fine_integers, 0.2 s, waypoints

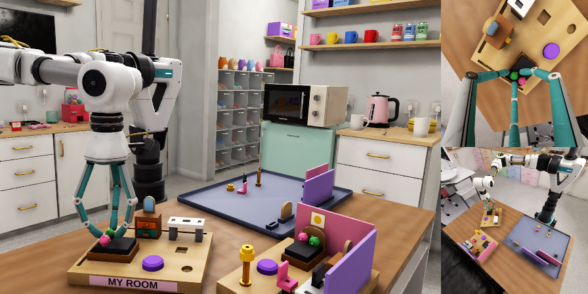R 552 -508 71, 0 0 -100, 69 -73 0, 28, tips 0 -21 199, 18 10 200, -18 10 200. Base. Camera 1124 -841 374, -64 74 -20, 75 66 3
55234,-50816,7114,29140,11630,6,2823,0,-2060,19940,1784,1000,19960,-1779,1017,19965,0,0,0

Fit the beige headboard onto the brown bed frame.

55784,-49194,10549,29202,11508,-2,2792,0,-2007,19936,1788,1015,19955,-1784,1033,19961,3,-21,1
